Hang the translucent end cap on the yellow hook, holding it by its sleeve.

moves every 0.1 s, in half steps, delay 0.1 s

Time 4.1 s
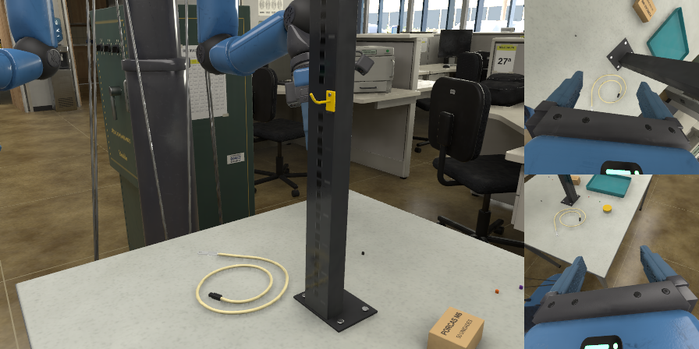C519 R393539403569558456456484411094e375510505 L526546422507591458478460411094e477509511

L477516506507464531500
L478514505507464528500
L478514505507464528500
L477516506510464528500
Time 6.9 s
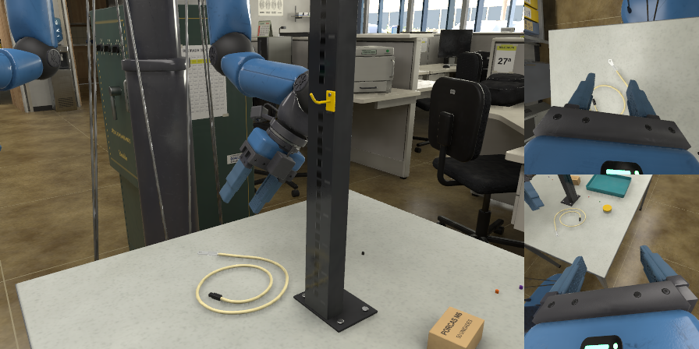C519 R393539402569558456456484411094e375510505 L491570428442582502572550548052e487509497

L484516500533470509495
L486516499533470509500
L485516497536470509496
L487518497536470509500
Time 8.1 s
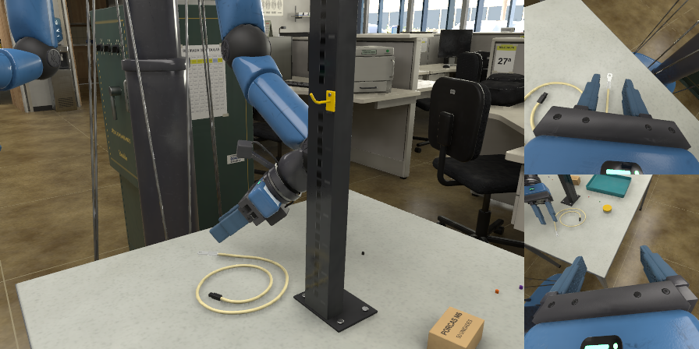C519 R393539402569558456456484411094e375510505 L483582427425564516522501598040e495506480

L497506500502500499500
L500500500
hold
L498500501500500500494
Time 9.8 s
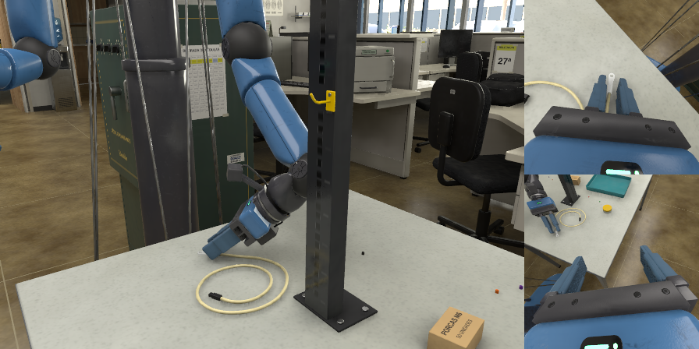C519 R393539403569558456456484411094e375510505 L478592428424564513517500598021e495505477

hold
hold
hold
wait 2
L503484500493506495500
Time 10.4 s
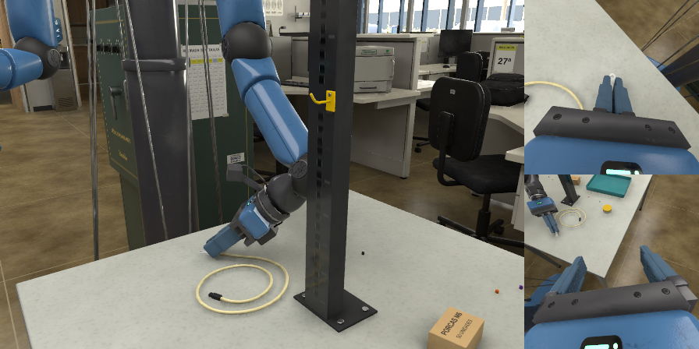C519 R393539402569558456456484411094e375510505 L478592428424564513517500598007e495505477

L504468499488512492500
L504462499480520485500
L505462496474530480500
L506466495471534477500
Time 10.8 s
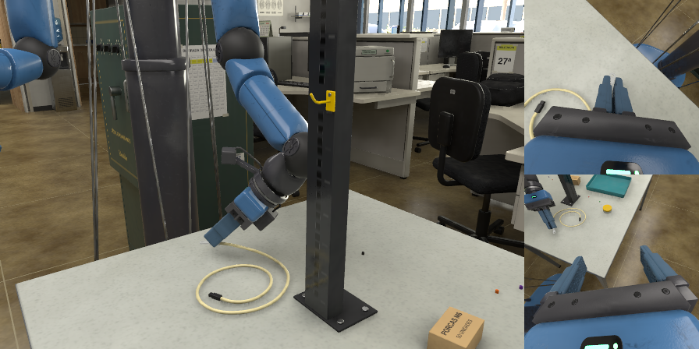C519 R393539402569558456456485411094e375510505 L479585428432572514529510595008e491507484

L509470492474536478500
L509474492475538479500
L510478490477540478500
L510478490479540478500
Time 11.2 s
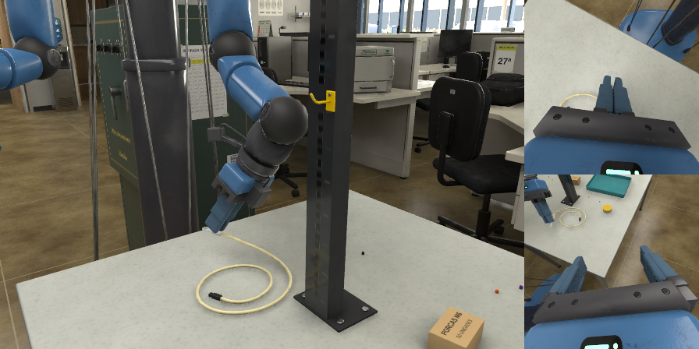C519 R393539402569558456456485411094e375510505 L481579426450585514557520580006e487509491

L510478490481542480500
L511480488482544478500
L513482487485544479500
L513482484486544480500
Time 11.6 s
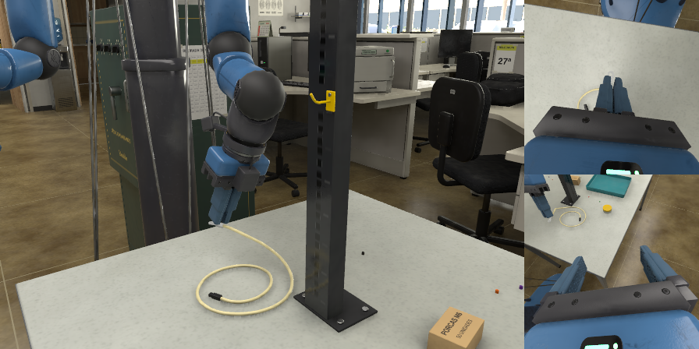C519 R393539403569558456456484411094e375510505 L483574424470594515582518554006e485509493

L512482483488544479500
L512482483491544479500
L513482481492546481500
L513482481495546481500
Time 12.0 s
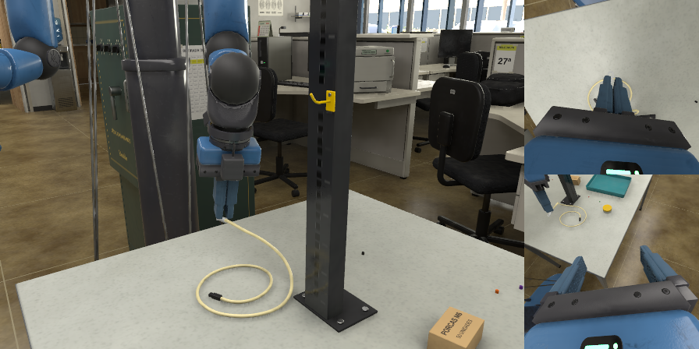C519 R393539402569558456456484411094e375510505 L486571420490599514597507521006e484509492

L512480480496546480500
L511480478498546478500
L512480477498546478500
L512480477501546479500
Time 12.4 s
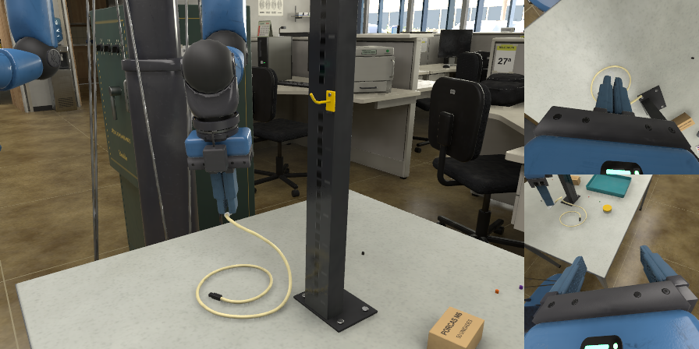C519 R393539402569558456456484411094e375510505 L489566415510599511599492486006e483509489

L512478477503546479500
L511478478503546479500
L511476478505546478500
L511474476507546476500
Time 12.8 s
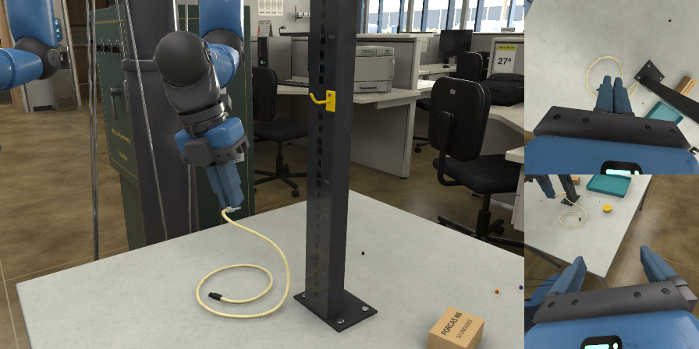C519 R393539402569558456456484411094e375510505 L491562411526596507588480456006e482508486

L511474476509544477500
L509472477512542477500
L508470475512542477500
L508468475514542476500
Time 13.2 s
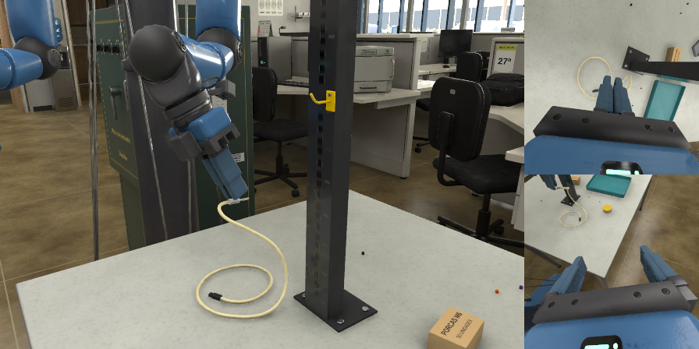C519 R393539402569558456456484411094e375510505 L494556405546589501560470425006e480507483

L508468478515542475500
L508466478517540473500
L507464476520538474500
L505462478522538474500
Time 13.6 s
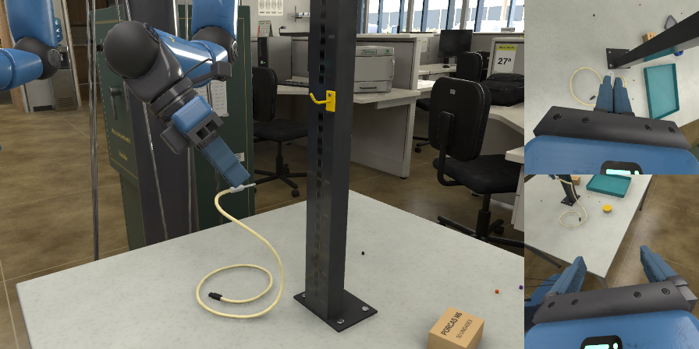C519 R393539403569558456456484411094e375510505 L495548400562578495527472408006e478507481

L503460479522536474500
L503458479524534473500
L503458479527534473500
L502456480528532472500
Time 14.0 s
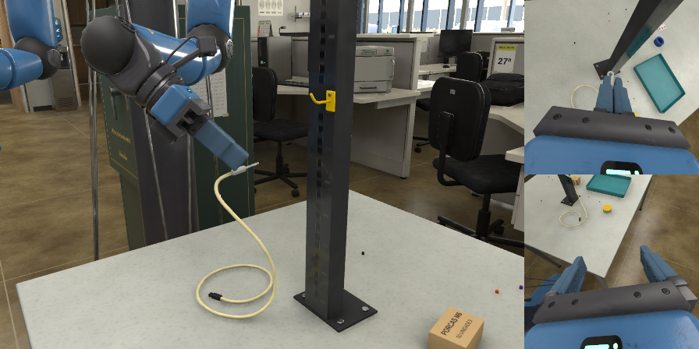C519 R393539402569558456456485411094e375510505 L496539395574566489497488401006e476506478

L500454482530530473500
L500454482531528472500
L500454482533528471500
L498450481534526472500
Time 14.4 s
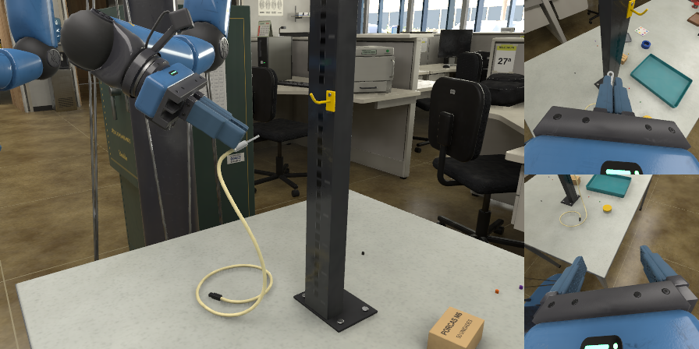C519 R393539402569558456456484411094e375510505 L496530390584552485474514404006e473505475

L495448481534524472500
L496450483534524472500
L496450483534522472500
L494454484531518475500
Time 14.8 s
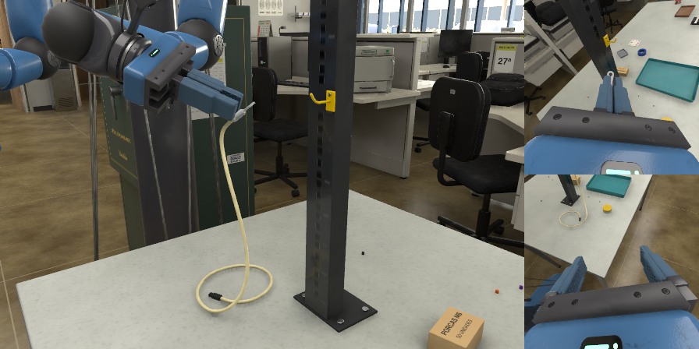C519 R393539402569558456456485411094e375510505 L495518386590538481464545418006e471503472

L494462487526516478500
L497472490520512484500
L499478493514508489500
L500488497508504494500
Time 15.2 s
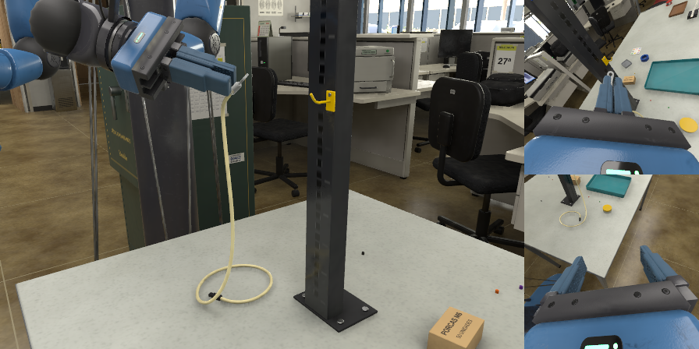C519 R393539402569558456456485411094e375510505 L494511384593528477464564432006e470503471

hold
hold
L512504495499496506500
L526508491500492510500
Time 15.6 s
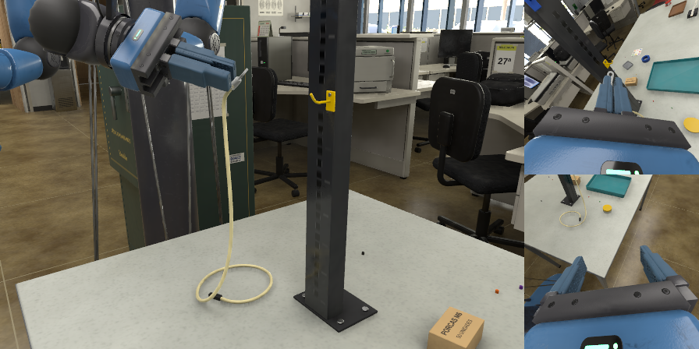C519 R393539403569558456456484411094e375510505 L495510383593527477464566434006e470503471

L543510483501486514500
L552514481501484520500
L547512482501486520500
L537510488501488514500
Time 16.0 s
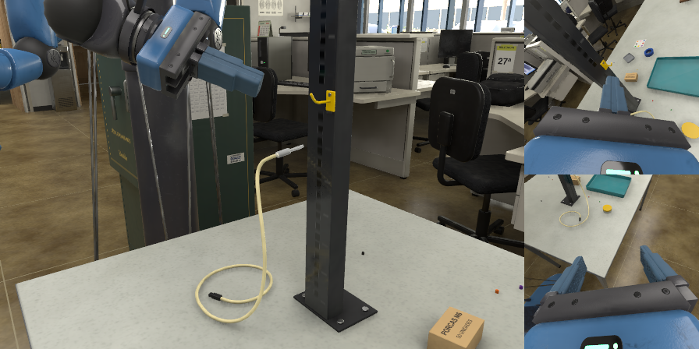C519 R393539402569558456456484411094e375510505 L504513380591539487463562431000e472500465

L518504493
L504500499
hold
L498500501500500500500
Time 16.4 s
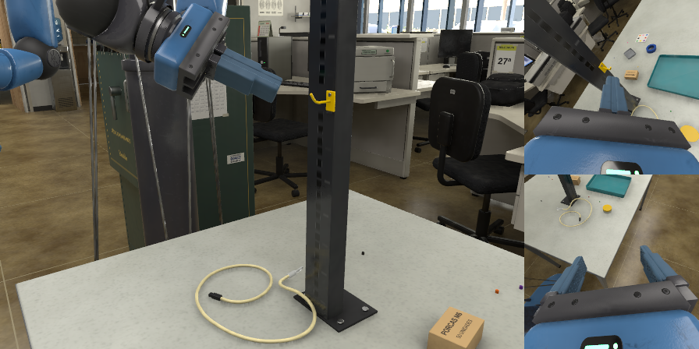C519 R393539402569558456456485411094e375510505 L508514378590543491464561430000e473499461

hold
hold
hold
hold
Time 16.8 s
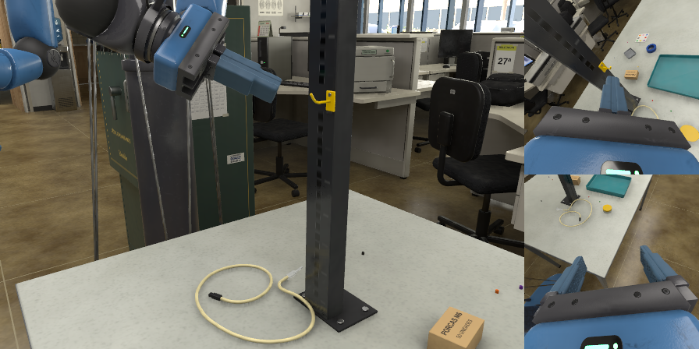C519 R393539402569558456456485411094e375510505 L508514378590543491464561430000e473499461

hold
hold
L492516512494496499500
L482534525488490502510
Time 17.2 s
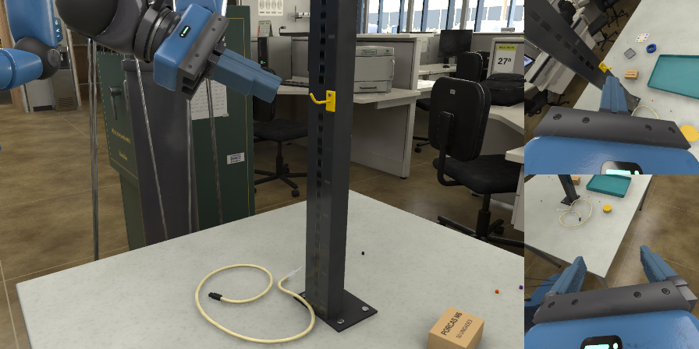C519 R393539403569558456456484411094e375510505 L507514379590543491464560429000e473499461

L480550532481482505508
L484558534475476507512
L489562534475474507500
L497564534476474509518
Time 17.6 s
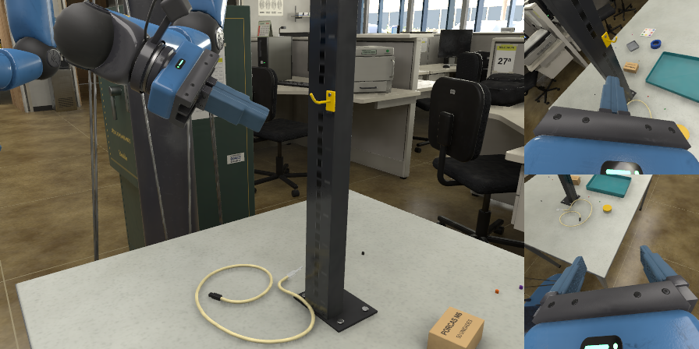C519 R393539403569558456456484411094e375510505 L504524385589545496471549418000e472500464

L501564533475474510500
L504562530474474509515
L506558529475472507500
L507554528475472507506
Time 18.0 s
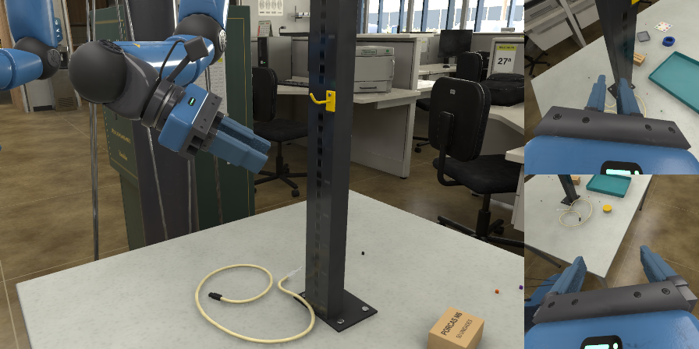C519 R393539402569558456456484411094e375510505 L504540392586551505489529405023e473501466

L509550526477472506500
L509546526478470508505
L507542525479470506500
L510538525482468507500
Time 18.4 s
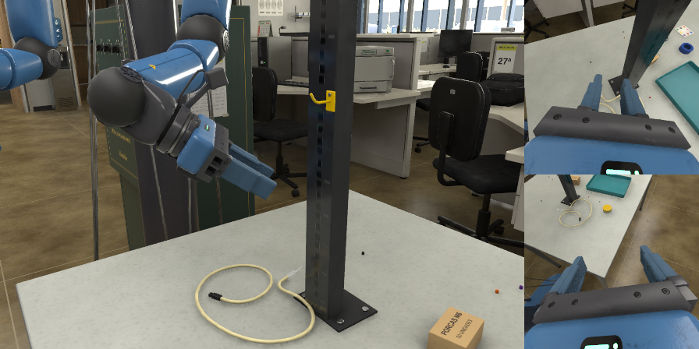C519 R393539402569558456456485411094e375510505 L506550398581557514510511401034e475502466

L512534524484466506500
L512528521487466506500
L512524518489466506500
L512520518491464505500
